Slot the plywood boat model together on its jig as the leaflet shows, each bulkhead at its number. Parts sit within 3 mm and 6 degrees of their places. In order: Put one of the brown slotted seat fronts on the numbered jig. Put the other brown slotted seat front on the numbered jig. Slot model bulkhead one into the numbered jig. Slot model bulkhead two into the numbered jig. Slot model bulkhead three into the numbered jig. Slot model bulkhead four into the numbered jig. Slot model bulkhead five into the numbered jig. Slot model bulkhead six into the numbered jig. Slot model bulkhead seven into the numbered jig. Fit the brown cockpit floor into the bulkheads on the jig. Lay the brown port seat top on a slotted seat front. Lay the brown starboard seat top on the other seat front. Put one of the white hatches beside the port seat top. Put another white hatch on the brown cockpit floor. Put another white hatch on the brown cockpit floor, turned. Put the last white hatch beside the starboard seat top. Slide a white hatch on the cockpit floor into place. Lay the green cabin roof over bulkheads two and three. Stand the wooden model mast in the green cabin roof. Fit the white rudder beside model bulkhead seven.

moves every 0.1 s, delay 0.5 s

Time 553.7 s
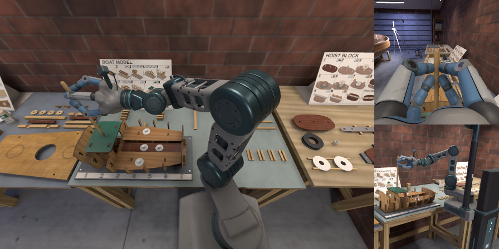C551 R413576340400500508505570571017t500482657i518500657m500518657r482500657e527546301 E500552

R499504501i488499494m501489495r510499495
R499511501i488499494m501489495r510499495
R500522500i488499494m501489495r510499495
R500533500i488499494m501489495r510499495
R500540500i488498494m501489495r510498495
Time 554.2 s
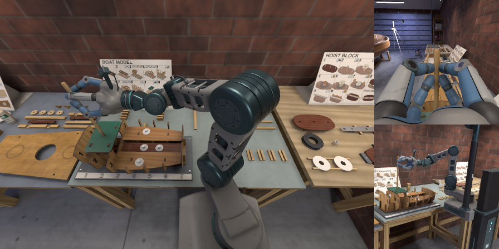C551 R414577340400500508505570571017t500482657i518500657m500518657r482500657e528546301 E500552

R500543501i488498494m501489495r510498495
R500541500i488498494m501489495r510498495
R500538500i488498494m501489495r510498495
R500531500i488498494m501489495r510498495
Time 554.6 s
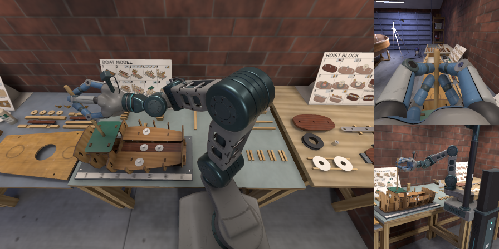C551 R413583340400500508505570571017t500482657i518500657m500518657r482500657e524546307 E500552

R500522500i488498494m501489495r510498495
R500513499i488498494m501489495r510498495
R500508500i488498494m501489495r510498495e500506506
R500505500i488498494m501489495r510498495
